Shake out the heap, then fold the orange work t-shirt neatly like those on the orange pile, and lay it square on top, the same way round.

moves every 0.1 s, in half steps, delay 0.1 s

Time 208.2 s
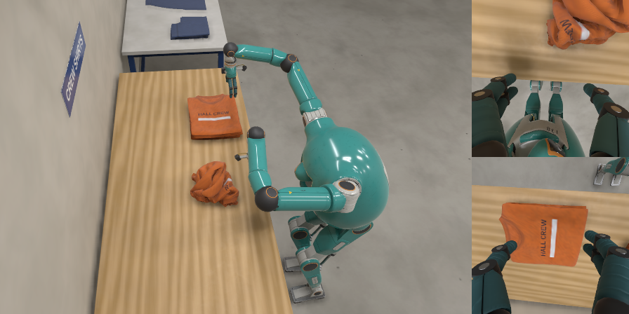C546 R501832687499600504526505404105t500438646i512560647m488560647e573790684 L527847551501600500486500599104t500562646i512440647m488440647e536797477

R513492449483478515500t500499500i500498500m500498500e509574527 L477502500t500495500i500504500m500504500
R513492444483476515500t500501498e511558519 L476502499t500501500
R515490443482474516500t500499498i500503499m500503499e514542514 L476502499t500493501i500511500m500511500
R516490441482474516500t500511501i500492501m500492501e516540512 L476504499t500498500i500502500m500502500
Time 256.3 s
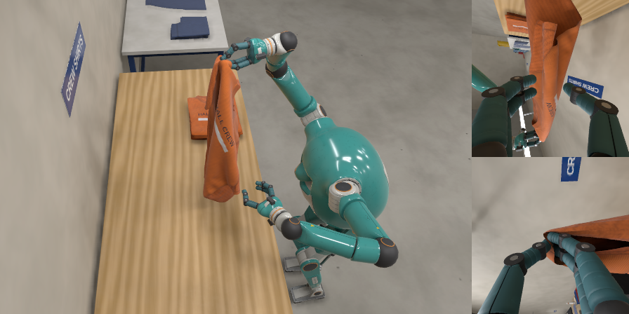C546 R495697544408507461506600504000t500496646i512504647m488505648e548749615 L521796488447518583416500446043t500530645i512470647m488470646e624792420

R485502522500516503500e488508493 L491500544500492500500t500502500
R483502522499516504500e491506495 L490500548500490500500
R480502525499518504500e497504500 L489500550500488497500
R480502528499518504500 L489500553500488497500
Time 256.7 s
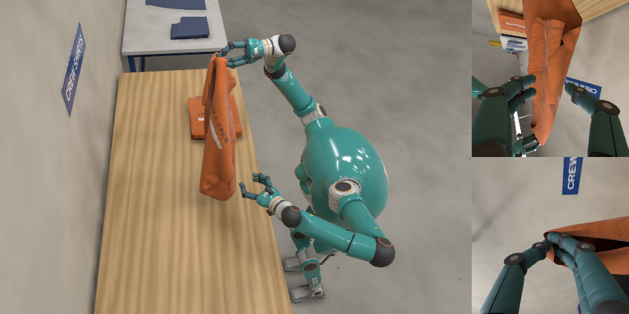C546 R492697548404505471504600503000t500496645i512504647m488505648e547750615 L519796497442519579419500441045t500532645i512470647m488470647e622792420

R483500528499518504500 L489500553500490500500
R483502522499516502500 L491500547500490500500
R486502517499514502500 L492500539500492500500
R488500516500512503500 L493500535500492500500
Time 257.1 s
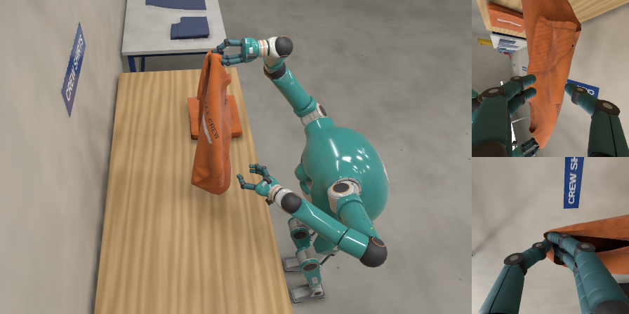C546 R488697554402503483503600502000t500496645i512504647m488505648e547751615 L517796507436519574424500435045t500532645i512470647m488470647e616791420

R489500517500512503500 L494500533500494500500
R488502518500512503500 L494500533500494500500
R488502516499512502500 L492500532498492499500
R486502517499512502500 L491500537500490500500
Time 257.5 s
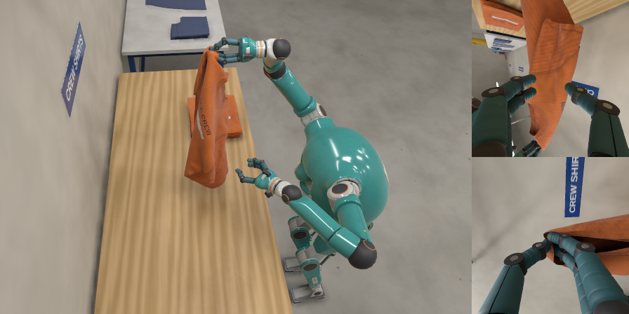C546 R486698558400501492501600502000t500496645i512504647m488505648e547751615 L516796515433520572427500432045t500532645i512470647m488470647e608794419

R484502520499514504500 L488498544500490500500
R480502525499518504500 L486498550501488498500e417516508
R479502527499518504500 L487498551501488498500e411518516
R482502526499518504500 L489498550500488500500e409518522
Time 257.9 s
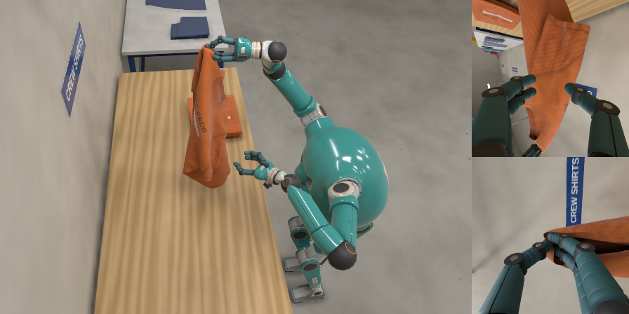C546 R481698564400498504498600501000t500496645i512504647m488505648e546751614 L513796526427520566433500426045t500532645i512470647m488470647e588798421

R483502525500516503500 L488500547500490500500e411518529
R485500522500514503500 L490496545502490501500e417512534
R484504520500514503500 L492500542500490500500e426506536
R486500517499514504500 L493498538500492500500
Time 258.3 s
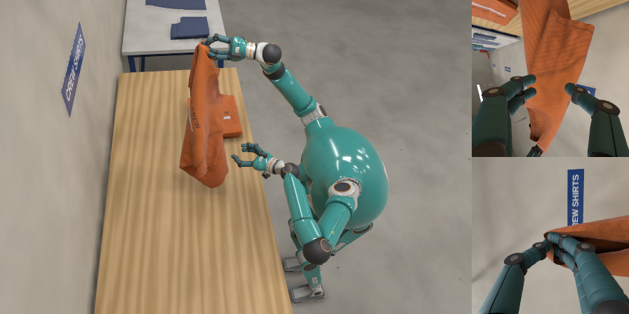C546 R477699569401496516496600501000t500496645i512504647m488505648e545751614 L511796536423520560439500421045t500532645i512470647m488470647e570801429

R488500516499512502500 L492500532498494499500
R491500511499508502500 L494500523500494500500e454510532
L497500513
R500500503
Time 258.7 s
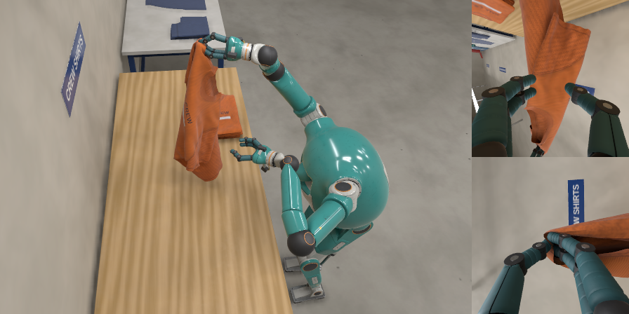C546 R475699571403495522495600501000t500496645i512504647m488505648e545752613 L510796541420521557442500419045t500532645i512470647m488470647e561802435

L501500498
hold
hold
hold
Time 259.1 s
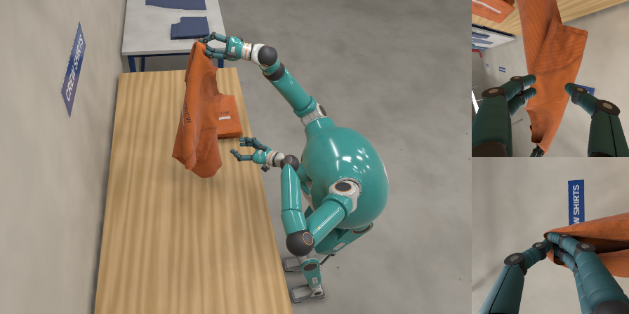C546 R476699572403495522495600501000t500496645i512504647m488505648e545752613 L510796541420520557442500419045t500532645i512470647m488470647e561802435

hold
hold
hold
hold
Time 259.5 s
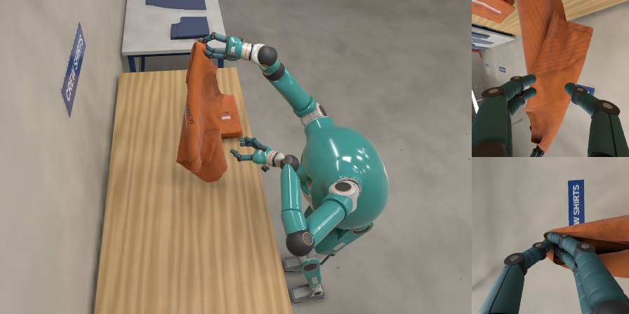C546 R476699572402495522495600501000t500496645i512504647m488505648e545752613 L510796541420521557442500419045t500532645i512470647m488470647e561802435

hold
hold
hold
hold
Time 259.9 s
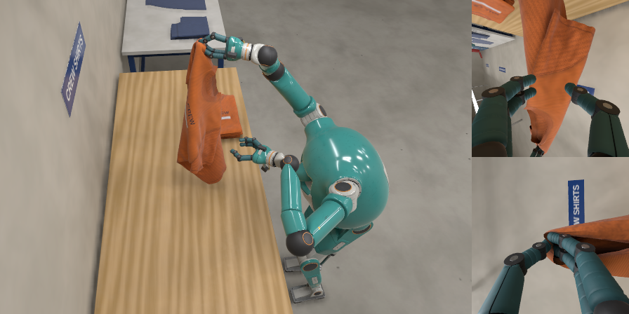C546 R476699572402495522495600501000t500496645i512504647m488505648e545752613 L510796541420521557442500419045t500532645i512470647m488470647e561802435

hold
hold
hold
hold
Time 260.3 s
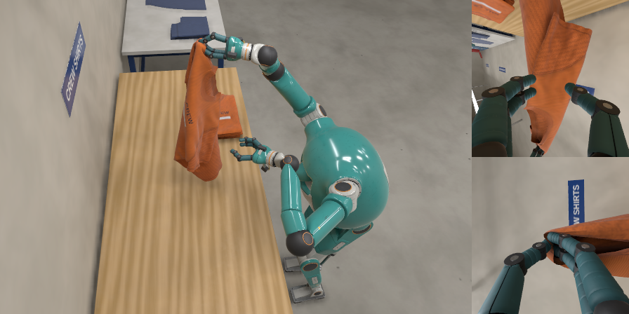C546 R476699572402495522495600501000t500496645i512504647m488505648e545752613 L510796541420521557442500419045t500532645i512470647m488470647e561802435

hold
hold
hold
hold
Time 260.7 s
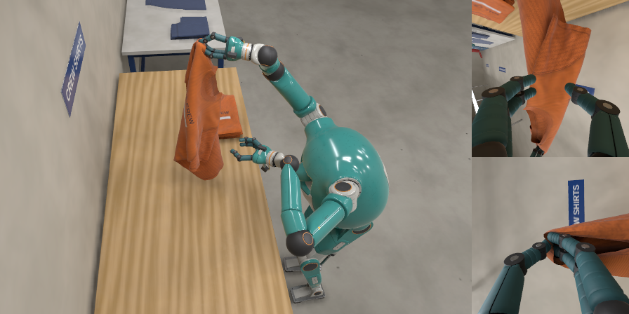C546 R476699572402495522495600501000t500496645i512504647m488505648e545752613 L510796541420521557442500419045t500532645i512470647m488470647e561802435

hold
hold
hold
hold
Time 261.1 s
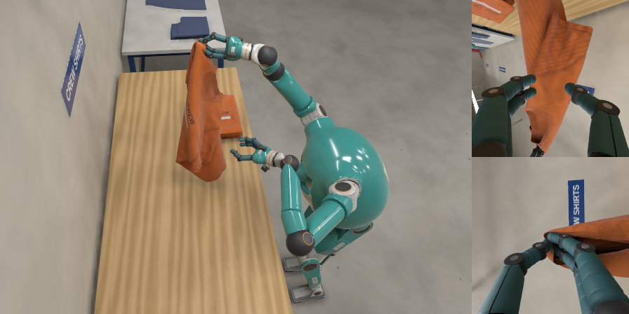C546 R476699572402495522495600501000t500496645i512504647m488505648e545752613 L510796541420521557442500419045t500532645i512470647m488470647e561802435

hold
hold
hold
hold
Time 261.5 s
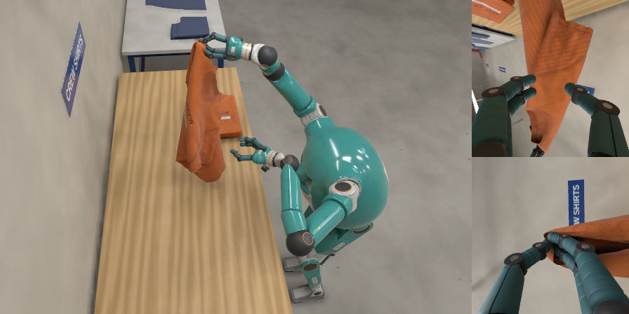C546 R476699572402495522495600501000t500496645i512504647m488505648e545752613 L510796541420521557442500419045t500532645i512470647m488470647e561802435

hold
hold
hold
hold
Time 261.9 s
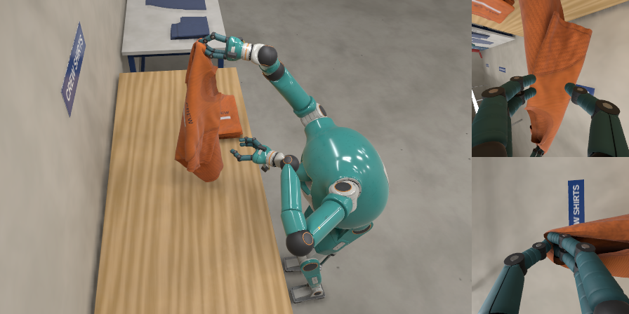C546 R476699572402495522495600501000t500496645i512504647m488505648e545752613 L510796541420521557442500419045t500532645i512470647m488470647e561802435

hold
hold
hold
hold
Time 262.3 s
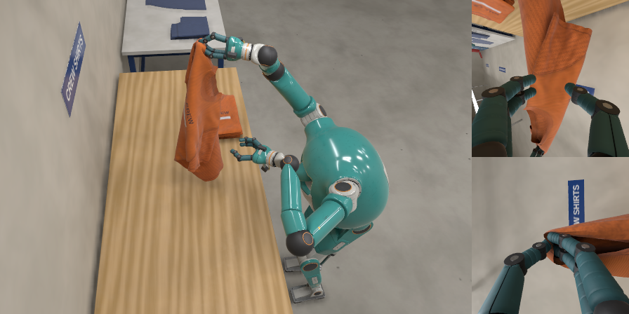C546 R476699572402495522495600501000t500496645i512504647m488505648e545752613 L510796541420521557442500419045t500532645i512470647m488470647e561802435

hold
hold
hold
hold
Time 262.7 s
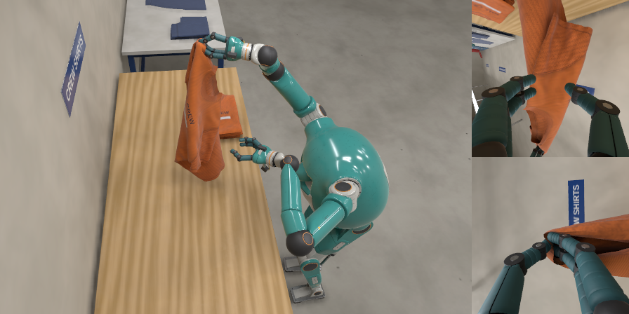C546 R476699572402495522495600501000t500496645i512504647m488505648e545752613 L510796541420521557442500419045t500532645i512470647m488470647e561802435

hold
hold
hold
hold
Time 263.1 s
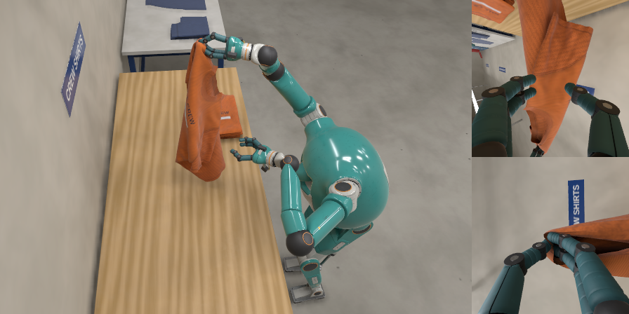C546 R476699572402495522495600501000t500496645i512504647m488505648e545752613 L510796541420521557442500419045t500532645i512470647m488470647e561802435

hold
hold
hold
hold
hold
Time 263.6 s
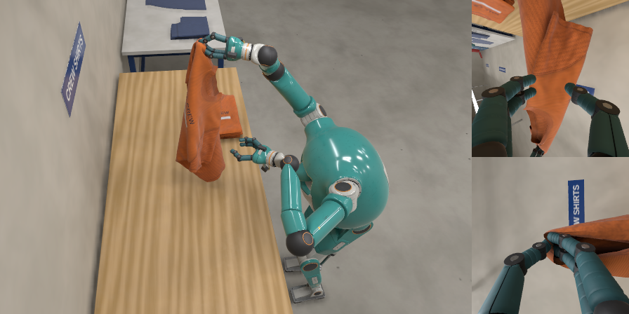C546 R476699572402495522495600501000t500496645i512504647m488505648e545752613 L510796541420521557442500419045t500532645i512470647m488470647e561802435

hold
hold
hold
hold
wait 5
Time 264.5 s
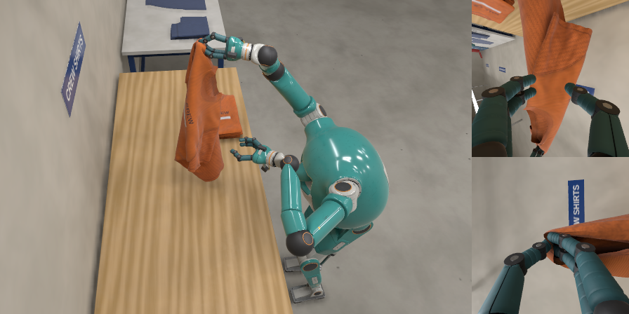C546 R476699572402495522495600501000t500496645i512504647m488505648e545752613 L510796541420521557442500419045t500532645i512470647m488470647e561802435

hold
hold
hold
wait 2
R497500500502504501500 L498500506500496500500
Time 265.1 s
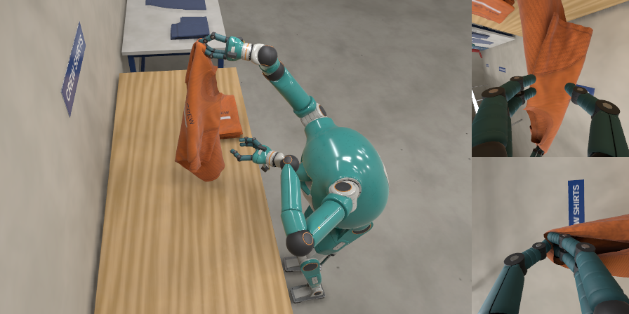C546 R476699572402495522495600501000t500496645i512504647m488505648e545752613 L510796541420521557442500419045t500532645i512470647m488470647e561802435

R496500502502506501500 L494500513500492500500e469506524
R495502503502508501500 L492498519500490500500e456508539
R495502506500510503500 L493498522500490500500e455510541
R495504506500512503500 L494498523500488500500e454504548
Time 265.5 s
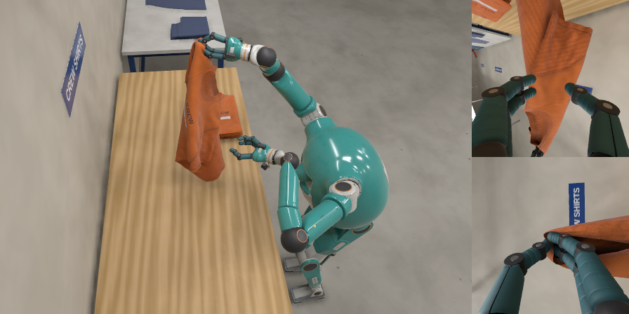C546 R475699572404494526494600502000t500496645i512504647m488505648e545752612 L509796544417521552447500415045t500532645i512470647m488470647e553804442

R493502505500512503500 L493498525502486501500e453504552
R493502505500512503500 L492498527502486501500e452510561
R494502508502514504500 L490498528500484500500e450514570
R492504507503514502500 L491498531500484500500e453512575
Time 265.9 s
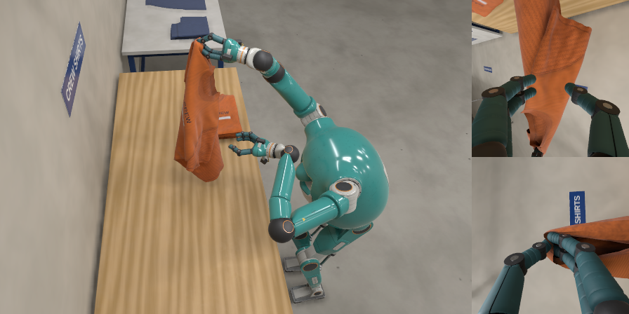C546 R473700573406492533493600503000t500496645i512504647m488505648e545752609 L507796548413520545454500411045t500532645i512470647m488470647e546805451

R491504505503514502500 L491498531500484500500e463500570
R491506505500514503500 L491500531500482500500e469488565
R494502508502514504500 L490498533500482503500
R494502508502514504500 L490498533500482503500
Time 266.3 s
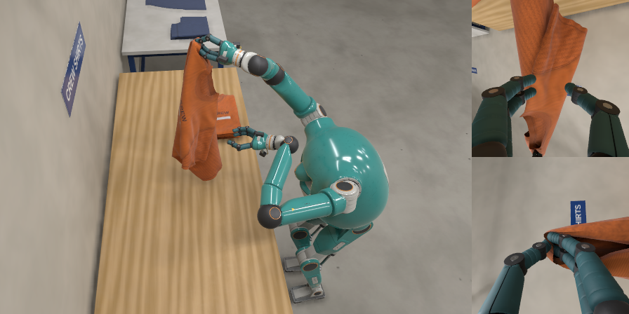C546 R471701575411489544491599506000t500496645i512504647m488505648e545752605 L505795555407520532467500406045t500532645i512470647m488470647e536804470

R491504508502516504500 L490498533500482500500
R492504504502514504500 L490498533500484500500
R492502504502514504500 L489498530502484501500
R492502507500514503500e509500476 L490498528502484501500
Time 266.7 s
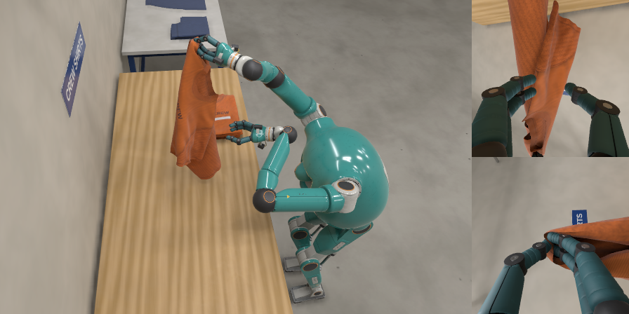C546 R470701577416487552489599508000t500496645i512503647m488505648e544753601 L503795561404519522478500403045t500532645i512470647m488470647e534801480

R494502508500514503500e510498477 L490498528500484500500
R495502506500512503500e506500479 L490498528499486502500
R493502505503512502500e503502480 L492498527499486502500e496500550
R493502505503510502500e502502481 L491498524502488501500e497506549
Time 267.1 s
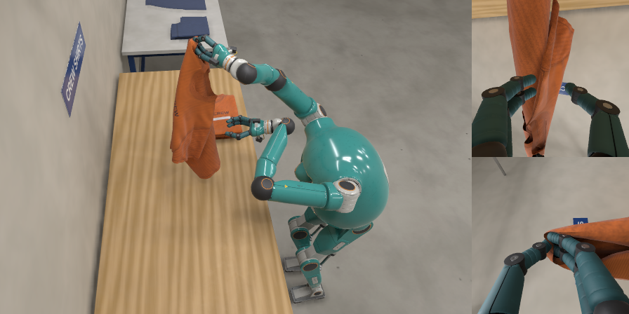C546 R468702578422485560488599510000t500496645i512503647m488505648e546753596 L500794567402518510489499401045t500532645i512470647m488470647e533799492

R495502503500510503500e505506478 L491500521500488500500e499504543
R496502505500508503500 L492498519500490500500
R498500503500508503500 L495498516500492500500
L495500509
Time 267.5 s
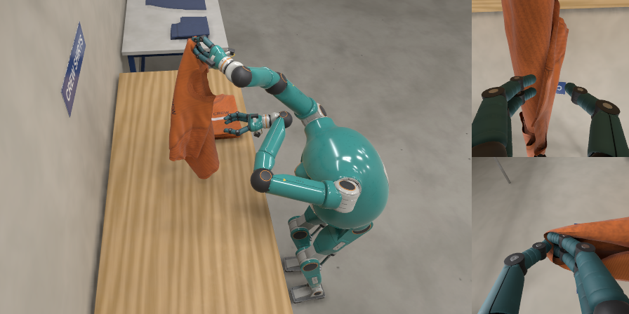C546 R467702579426483565487598512000t500496645i512503647m488505648e546754592 L499794572402518502498500400045t500532645i512470647m488470647e533799502

hold
hold
hold
hold
